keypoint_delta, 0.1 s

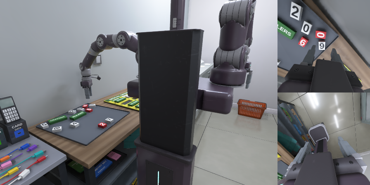R 526 218 818, 0 100 0, 72 0 -69, 94. L -387 365 1117, 1 100 1, -3 -1 100, 53. Base. Camera 457, -1 30 96, 100 2 0

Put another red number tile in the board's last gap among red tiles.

R500500500 L476521485503501499494500499 B500500500
